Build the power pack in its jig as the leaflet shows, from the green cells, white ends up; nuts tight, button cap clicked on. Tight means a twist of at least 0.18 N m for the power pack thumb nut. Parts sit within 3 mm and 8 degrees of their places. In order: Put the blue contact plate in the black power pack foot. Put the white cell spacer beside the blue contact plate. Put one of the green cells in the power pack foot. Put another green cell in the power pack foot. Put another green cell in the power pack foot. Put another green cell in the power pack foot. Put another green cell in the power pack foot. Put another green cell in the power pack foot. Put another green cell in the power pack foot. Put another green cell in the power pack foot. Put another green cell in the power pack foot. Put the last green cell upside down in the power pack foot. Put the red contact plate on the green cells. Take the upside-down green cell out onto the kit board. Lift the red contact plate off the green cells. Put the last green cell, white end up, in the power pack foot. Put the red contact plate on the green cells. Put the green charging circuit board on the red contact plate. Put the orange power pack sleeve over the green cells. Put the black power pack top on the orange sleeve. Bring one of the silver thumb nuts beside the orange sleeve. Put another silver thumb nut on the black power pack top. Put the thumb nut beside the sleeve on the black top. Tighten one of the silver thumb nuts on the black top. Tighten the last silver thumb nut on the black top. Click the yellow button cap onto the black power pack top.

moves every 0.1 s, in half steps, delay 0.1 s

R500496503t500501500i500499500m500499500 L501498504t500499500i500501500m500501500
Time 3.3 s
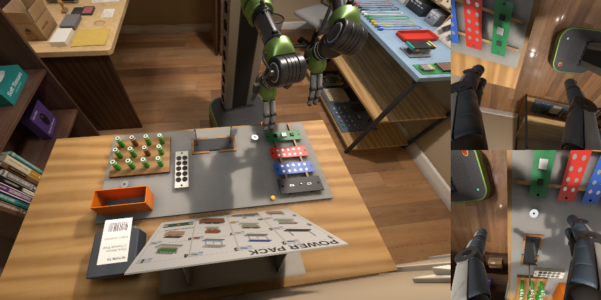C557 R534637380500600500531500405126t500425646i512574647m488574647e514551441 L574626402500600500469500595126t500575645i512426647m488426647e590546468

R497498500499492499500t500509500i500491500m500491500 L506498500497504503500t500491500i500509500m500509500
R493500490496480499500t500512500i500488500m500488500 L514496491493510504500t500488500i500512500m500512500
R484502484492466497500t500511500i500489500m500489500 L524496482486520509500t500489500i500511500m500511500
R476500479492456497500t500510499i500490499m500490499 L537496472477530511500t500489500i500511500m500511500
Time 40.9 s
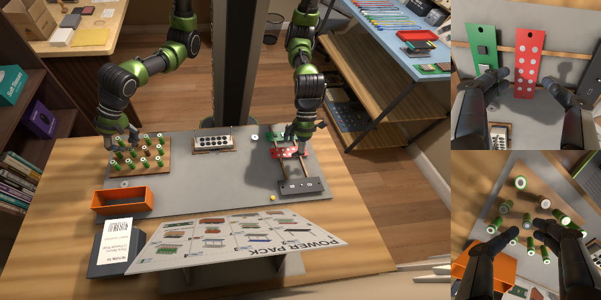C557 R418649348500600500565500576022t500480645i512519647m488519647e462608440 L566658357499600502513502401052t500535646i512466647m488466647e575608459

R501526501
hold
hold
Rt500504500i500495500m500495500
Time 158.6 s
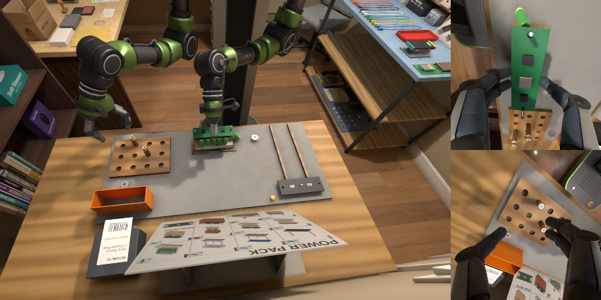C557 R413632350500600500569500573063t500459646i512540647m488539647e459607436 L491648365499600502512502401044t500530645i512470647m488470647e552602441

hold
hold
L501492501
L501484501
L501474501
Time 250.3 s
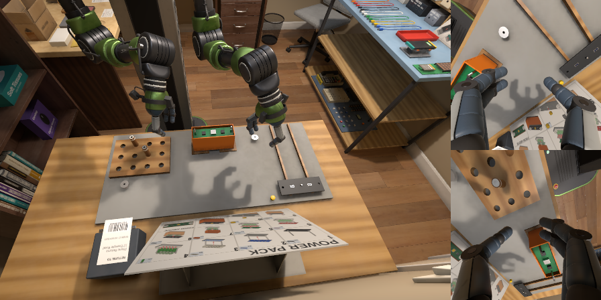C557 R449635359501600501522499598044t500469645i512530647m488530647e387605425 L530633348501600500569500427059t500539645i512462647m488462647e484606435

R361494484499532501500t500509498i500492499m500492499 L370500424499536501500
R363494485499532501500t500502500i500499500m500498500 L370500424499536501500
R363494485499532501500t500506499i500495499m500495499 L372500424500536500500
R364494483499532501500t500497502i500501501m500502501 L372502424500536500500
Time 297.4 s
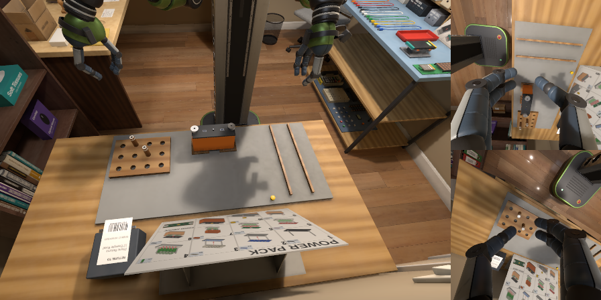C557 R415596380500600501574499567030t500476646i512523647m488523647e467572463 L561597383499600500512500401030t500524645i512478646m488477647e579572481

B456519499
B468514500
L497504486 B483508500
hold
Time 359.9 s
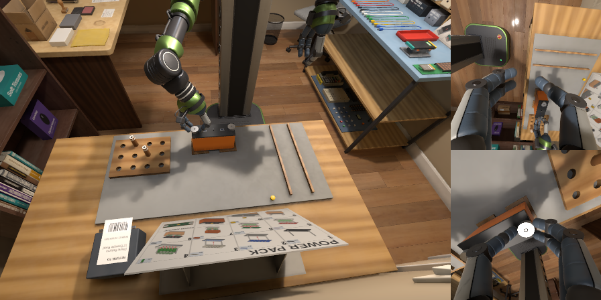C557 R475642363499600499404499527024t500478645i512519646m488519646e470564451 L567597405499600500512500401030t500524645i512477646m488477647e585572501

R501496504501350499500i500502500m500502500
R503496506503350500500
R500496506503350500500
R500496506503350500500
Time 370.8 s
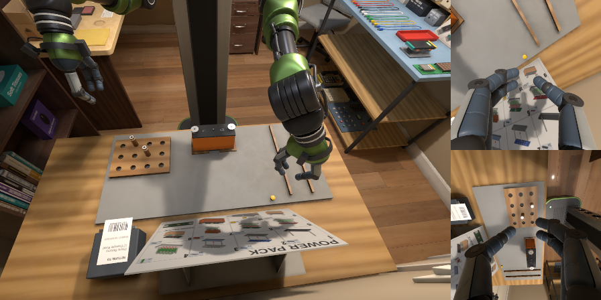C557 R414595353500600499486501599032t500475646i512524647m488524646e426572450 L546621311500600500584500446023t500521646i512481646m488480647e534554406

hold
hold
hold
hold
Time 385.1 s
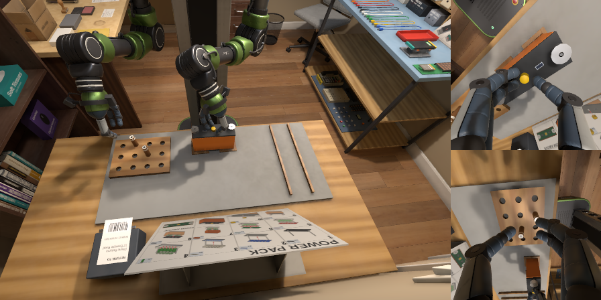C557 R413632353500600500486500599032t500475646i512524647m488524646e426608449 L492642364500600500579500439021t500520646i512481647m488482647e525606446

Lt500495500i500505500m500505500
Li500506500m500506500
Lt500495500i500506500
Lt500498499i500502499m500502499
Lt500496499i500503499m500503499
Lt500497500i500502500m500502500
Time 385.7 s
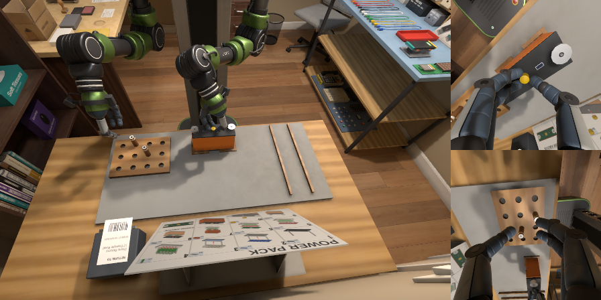C557 R413632353500600500486500599032t500475646i512524647m488524646e426608449 L492642365500600500579500439011t500515646i512487647m488487647e525606446

Lt500497499i500503499m500502499
Lm500502499
Lt500497499i500504499m500503499
L501498501
L501496501
L501494501
L501494501
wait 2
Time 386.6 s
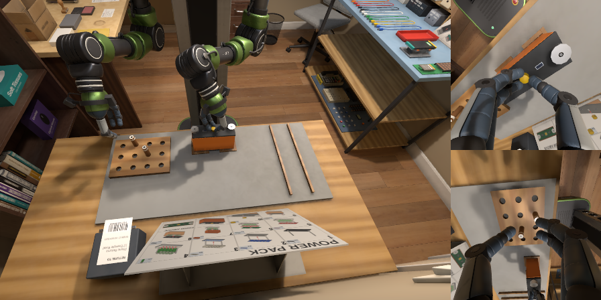C557 R413632353500600500486500599032t500475646i512524647m488524646e426608449 L492642365500600500579500439007t500513645i512488647m488489646e525606446

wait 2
Lt500499500i500502500m500501500
Lt500501500i500499500m500499500
Lt500502500i500498500m500498500
Lt500503500i500497500m500497500
Lt500504500i500496500m500496500
Lt500506500i500493500m500493500
Lt500505500
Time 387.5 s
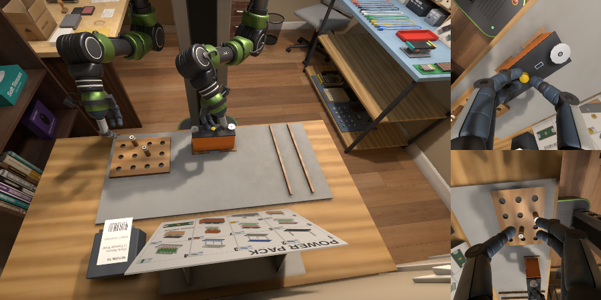C557 R413632353500600500486500599032t500475646i512524647m488524646e426608449 L492642364500600500579500439013t500516645i512485647m488486647e525606445

hold
Lt500502500
Li500500499
L503488503
L503470503
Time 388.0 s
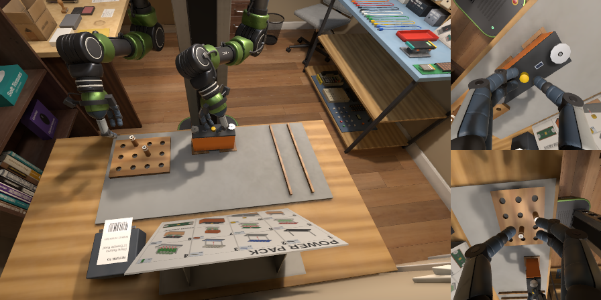C557 R413632353500600500486500599032t500475646i512524647m488524646e426608449 L492642364500600500579500439023t500521645i512480647m488480647e525606445

L518454504t500508500i500491500m500492500
L547446507t500513500i500487500m500487500
L583454510i500488500
L612468512
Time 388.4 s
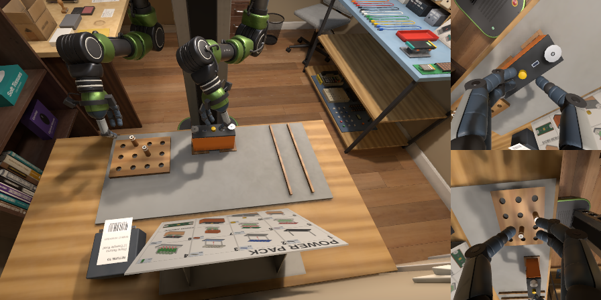C557 R413632352500600500486500599032t500475646i512524647m488524646e426608449 L495636365500600500579500439036t500527646i512474647m488474647e525606445

L629482515
L634488515
L636490517
L634490515
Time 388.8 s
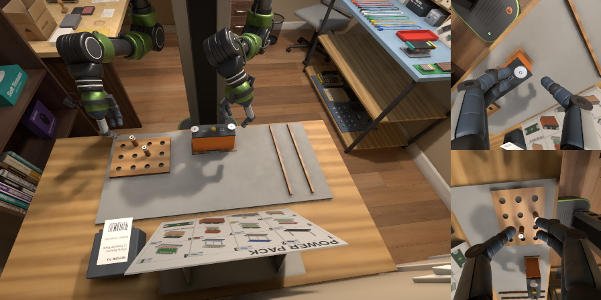C557 R413632353500600500486500599032t500475646i512524647m488524646e426608449 L511632366499600500579501439049t500534646i512467646m488468647e531608452

L634492515
L636492517
L636492517
L636490517
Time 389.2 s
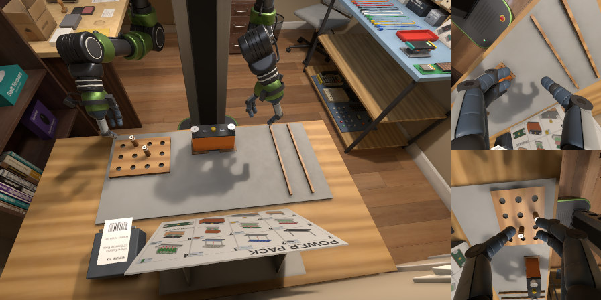C557 R413632353500600500486500599032t500475646i512524647m488524646e426608449 L536630369499600500579501439050t500534646i512467646m488467647e535608458

L634490515
L633490514
L619492514
L596494511
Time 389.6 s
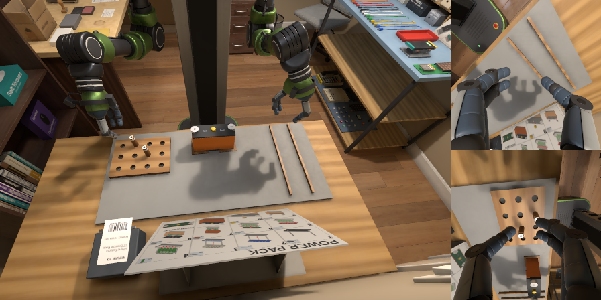C557 R413632353500600500486500599032t500475646i512524647m488524646e426608449 L558629371499600500579501439050t500534646i512467646m488467647e535608460

L565496508
hold
L514498503
hold
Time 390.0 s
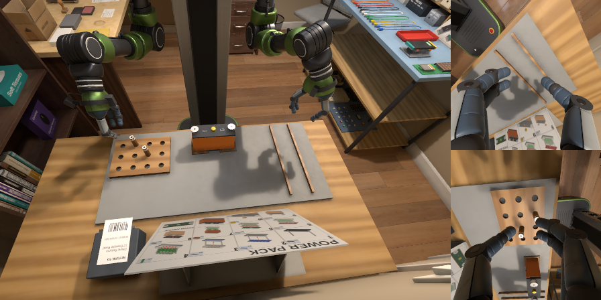C557 R413632353500600500486500599032t500475646i512524647m488524646e426608449 L571628372499600500579501439050t500534646i512467646m488467647e536608459

hold
hold
hold
hold
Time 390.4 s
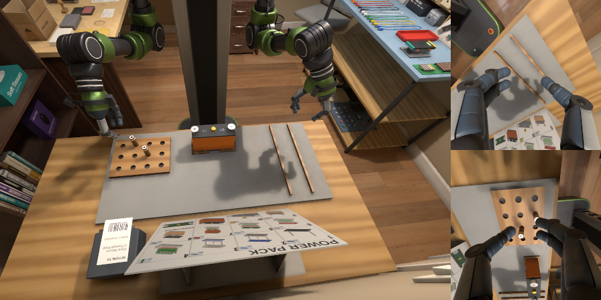C557 R413632353500600500486500599032t500475646i512524647m488524646e426608449 L572628372500600500579500439050t500534646i512467646m488467647e536608459

hold
hold
hold
hold
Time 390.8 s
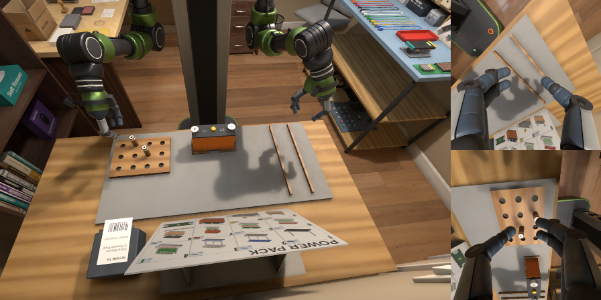C557 R413632353500600500486500599032t500475646i512524647m488524646e426608449 L571628372500600500579500439050t500534646i512467646m488467647e536608459

done
